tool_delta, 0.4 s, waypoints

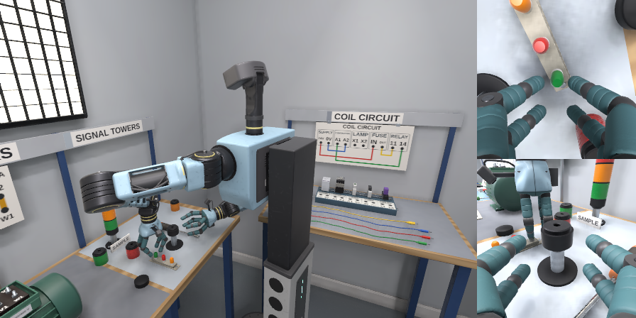R -239 595 939, -88 12 -46, -46 0 89, 62, tips 19 -39 131, 19 39 131, -19 39 131, -19 -39 131. L -355 630 827, 0 100 0, -75 0 -66, 24, tips 19 20 131, 19 -20 131, -19 -20 131, -19 20 131. Base. Camera 674, -1 29 96, 100 2 0

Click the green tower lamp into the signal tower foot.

R500500500500500500499t500500499i500500500m500500500r500500500 L500500512500500500485t500491500i500507500m500507500r500493500 B500500500
